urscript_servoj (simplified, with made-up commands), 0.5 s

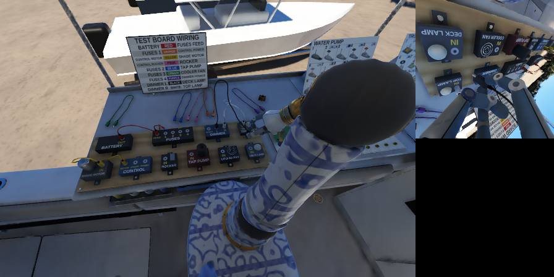R joints 23 6 -20 125 40 70 -134, 370 -87 143, 24 57 -79, 29 73 62, 19, tips 0 28 102, 13 2 144, -11 2 144. Torso joints 535. Base. Head -8 55. Camera 11 141 649, 57 -8 -82, -14 -99 0
servoj([0.4092, 0.1132, -0.3526, 2.1833, 0.7039, 1.2251, -2.3309])
rq_move(221)
set_thumb([0.000, 0.028, 0.102])
set_index([0.013, 0.002, 0.144])
set_middle([-0.011, 0.002, 0.144])
set_torso([0.535])
set_base([0.000, 0.000, 0.0000])
set_head([-0.1407, 0.9576])

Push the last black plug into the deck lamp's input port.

servoj([0.4671, 0.3104, -0.4225, 2.2307, 0.8333, 1.2315, -2.6214])
rq_move(228)
set_index([-0.009, 0.000, 0.132])
set_middle([0.010, 0.001, 0.132])
set_head([-0.1409, 0.9548])
